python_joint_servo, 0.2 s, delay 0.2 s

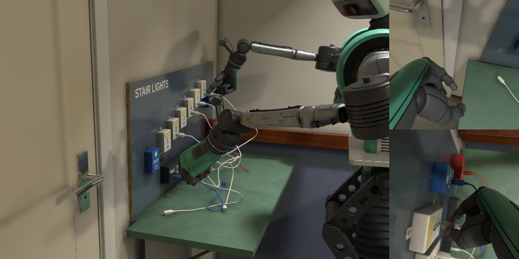R joints 76 68 -66 84 76 -74 134, 592 -410 1113, 61 52 -60, -9 -70 -71, 0, tips 16 37 124, 16 58 125, 7 45 64, -10 43 57, -21 42 52. L joints -5 86 -11 124 60 -39 86, 439 270 1001, 11 -60 -80, -88 -43 21, 14, tips 15 -26 125, 15 -67 125, 7 -43 74, -10 -40 66, -21 -39 59. Torso joints 355. Base. Camera 102 1349 1389, 29 -93 -23, -95 -30 1
right.servo_j([1.318, 1.191, -1.150, 1.471, 1.334, -1.285, 2.331])
right.gripper.move(0.000)
right.move_thumb(0.016, 0.037, 0.124)
right.move_index(0.016, 0.058, 0.125)
right.move_middle(0.007, 0.045, 0.064)
right.move_ring(-0.010, 0.043, 0.057)
right.move_little(-0.021, 0.042, 0.052)
left.servo_j([-0.092, 1.493, -0.195, 2.157, 1.041, -0.684, 1.504])
left.gripper.move(0.014)
left.move_thumb(0.015, -0.026, 0.125)
left.move_index(0.015, -0.067, 0.125)
left.move_middle(0.007, -0.043, 0.074)
left.move_ring(-0.010, -0.040, 0.066)
left.move_little(-0.021, -0.039, 0.059)
torso.move(0.355)
base.move(0.000, 0.000, 0.000)

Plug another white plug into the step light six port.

right.servo_j([1.329, 1.137, -1.150, 1.413, 1.316, -1.288, 2.335])
right.gripper.move(0.001)
right.move_thumb(0.021, 0.066, 0.110)
right.move_index(0.022, 0.028, 0.110)
right.move_middle(0.007, 0.045, 0.063)
right.move_ring(-0.010, 0.043, 0.056)
right.move_little(-0.021, 0.042, 0.051)
left.servo_j([-0.072, 1.461, -0.202, 2.146, 1.044, -0.709, 1.478])
left.move_middle(0.007, -0.044, 0.074)
left.move_ring(-0.010, -0.040, 0.067)
left.move_little(-0.021, -0.040, 0.058)
